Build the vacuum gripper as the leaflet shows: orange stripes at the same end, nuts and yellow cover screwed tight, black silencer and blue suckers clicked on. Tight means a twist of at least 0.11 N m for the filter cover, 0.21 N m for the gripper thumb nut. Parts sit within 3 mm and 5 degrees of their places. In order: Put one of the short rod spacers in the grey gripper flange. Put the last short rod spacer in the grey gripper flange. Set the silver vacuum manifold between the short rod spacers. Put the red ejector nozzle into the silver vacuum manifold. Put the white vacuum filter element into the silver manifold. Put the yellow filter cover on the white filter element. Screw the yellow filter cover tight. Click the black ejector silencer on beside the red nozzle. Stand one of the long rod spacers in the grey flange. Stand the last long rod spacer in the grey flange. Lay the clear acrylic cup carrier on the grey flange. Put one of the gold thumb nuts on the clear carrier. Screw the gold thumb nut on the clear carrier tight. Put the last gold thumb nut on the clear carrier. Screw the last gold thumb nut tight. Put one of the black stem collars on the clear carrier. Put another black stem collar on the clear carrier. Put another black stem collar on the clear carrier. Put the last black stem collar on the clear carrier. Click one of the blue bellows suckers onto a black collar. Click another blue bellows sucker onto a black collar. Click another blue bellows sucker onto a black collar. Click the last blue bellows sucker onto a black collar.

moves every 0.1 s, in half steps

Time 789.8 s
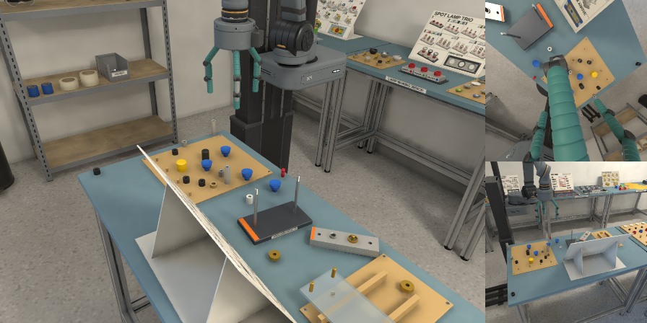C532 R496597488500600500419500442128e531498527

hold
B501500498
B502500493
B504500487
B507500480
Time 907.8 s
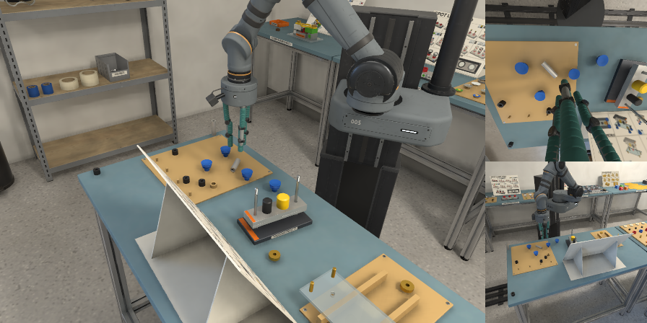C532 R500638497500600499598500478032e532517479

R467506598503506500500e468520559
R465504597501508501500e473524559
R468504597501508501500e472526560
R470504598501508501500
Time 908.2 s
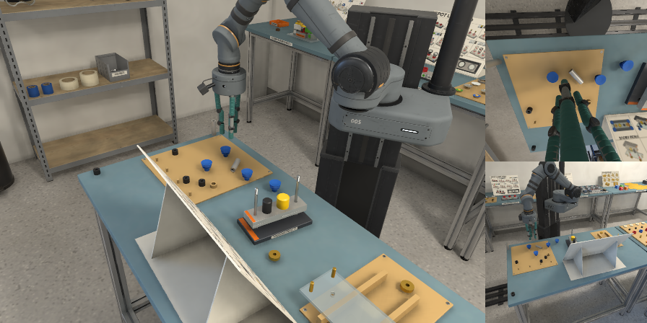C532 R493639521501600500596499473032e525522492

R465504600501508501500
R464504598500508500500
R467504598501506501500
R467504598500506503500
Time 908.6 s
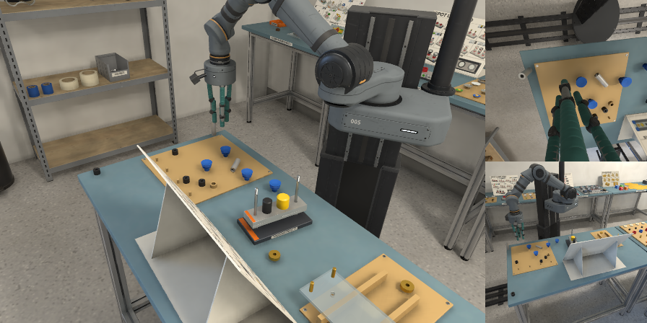C532 R485640543501600500595499467032e518529507

R468504597500508503500
R468504594501508501500
R470506584501506501500
R477510569501506501500
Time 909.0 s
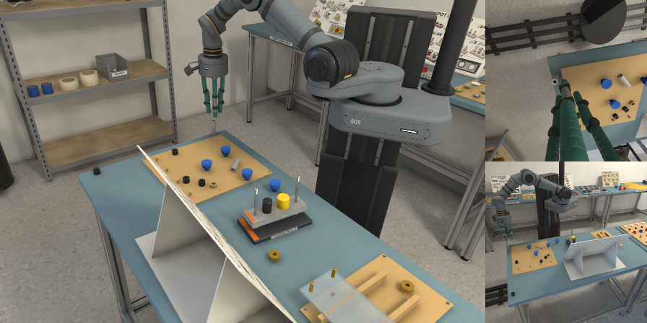C532 R479641562501600499593499462032e512536522

R483520549
R488524531
R494524514
R497516503
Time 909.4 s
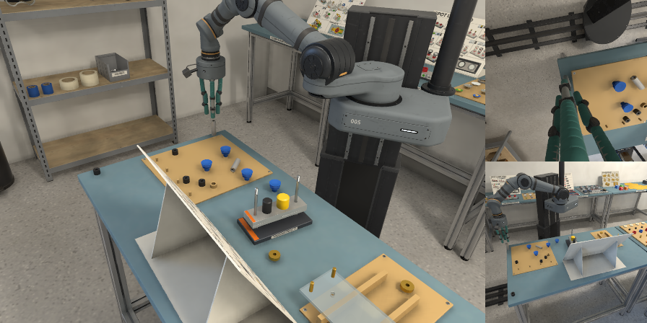C532 R477646568501600500592499461032e509542529

R500508500501502501500
R501502499
hold
hold
hold
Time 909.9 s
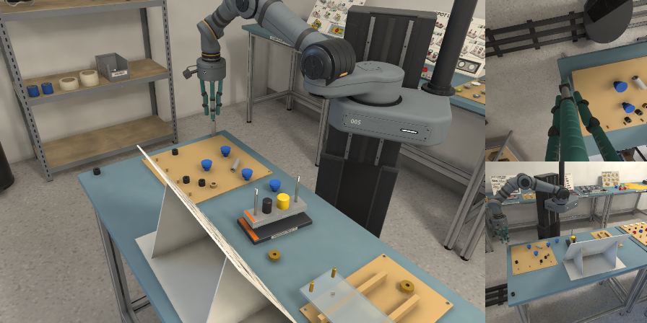C532 R477646568500600500592500461032e510543529

R501506499
R503514497
R504526496
R506536497
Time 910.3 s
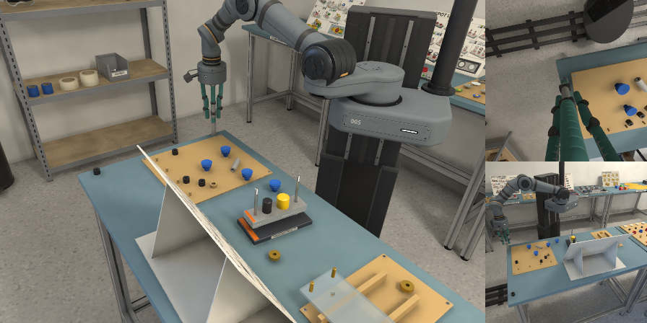C532 R478650567500600500592500461032e509544529

R503540500
R500538500
R500528500
R500518500
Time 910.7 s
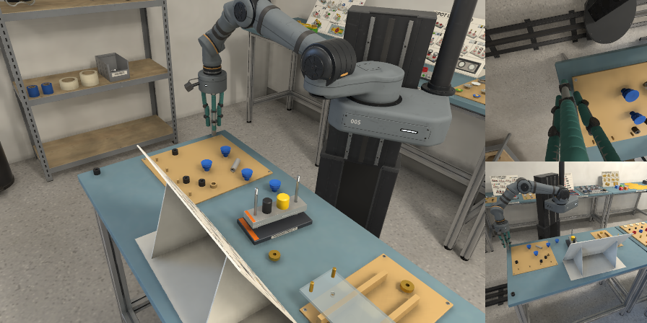C532 R478658567500600500592500461032e508549530

R500508500
R500504500
hold
R500500500500500500478
